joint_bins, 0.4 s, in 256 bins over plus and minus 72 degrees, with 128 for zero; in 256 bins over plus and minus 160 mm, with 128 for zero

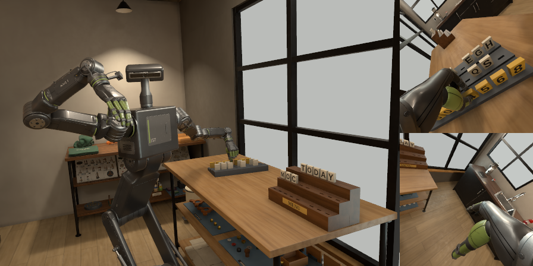R joints 44 110 0 118 111 -87 27, 301 -386 467, 0 0 -100, 100 0 0, 96, tips 15 -12 123, 21 106 124, 4 106 125, -13 107 122, -28 104 102. L joints -40 55 69 44 94 -101 -111, 77 690 55, 5 -4 -100, -78 62 -7, 0, tips 15 -35 124, 16 -57 125, 6 -43 71, -10 -40 63, -21 -39 57. Torso joints 454. Base. Camera 1147 -1007 566, -61 78 -15, 79 61 -6

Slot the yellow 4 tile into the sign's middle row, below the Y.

128 128 128 128 128 128 128 255 128 128 128 128 128 128 128 128 128 128 128 128 128 128 128 120 126 140 144 130 124 143 2 128 128 128 128 128 128 128 128 124 128 128 124 128 127 126 128 128 128 128
